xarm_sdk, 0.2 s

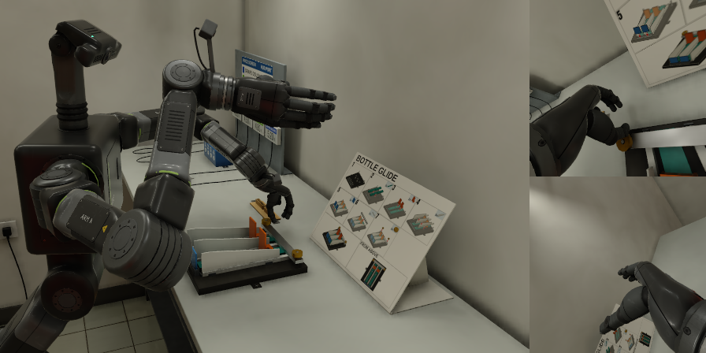R 472 -244 546, 83 54 -11, 54 -84 -8, 96, tips 15 -12 123, 21 106 124, 4 106 125, -13 107 122, -28 104 102. L 514 265 59, 0 0 -100, -84 -54 0, 36, tips 20 -26 123, 24 -77 126, 7 -77 125, -10 -41 66, -21 -39 59. Base. Camera 275 -1138 721, 13 93 -35, 99 -13 2
right.set_servo_cartesian([471.6, -244.4, 546.2, -142.7, -82.1, -4.5])
right.set_gripper_position(850)
right.move_thumb(15.0, -12.0, 123.1)
right.move_index(21.1, 105.7, 124.2)
right.move_middle(4.0, 106.3, 125.3)
right.move_ring(-12.5, 106.7, 121.6)
right.move_little(-28.2, 104.4, 102.2)
left.set_servo_cartesian([513.8, 265.1, 59.4, 179.9, -0.1, -57.5])
left.set_gripper_position(319)
left.move_thumb(20.1, -26.2, 123.0)
left.move_index(24.2, -77.3, 125.6)
left.move_middle(6.5, -77.0, 125.3)
left.move_ring(-9.6, -40.7, 65.6)
left.move_little(-21.4, -39.0, 59.3)
base.move(0.0, 0.0, 0.0)

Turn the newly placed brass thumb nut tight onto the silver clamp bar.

right.set_servo_cartesian([471.3, -244.7, 546.3, -142.8, -82.2, -4.4])
left.set_servo_cartesian([506.3, 257.9, 58.2, 179.9, 0.0, -54.0])
left.set_gripper_position(401)
left.move_thumb(20.2, -16.2, 124.0)
left.move_index(24.1, -77.4, 125.6)
left.move_ring(-10.0, -41.0, 65.1)
left.move_little(-21.2, -39.0, 59.4)
base.move(-0.3, -0.1, 0.0)
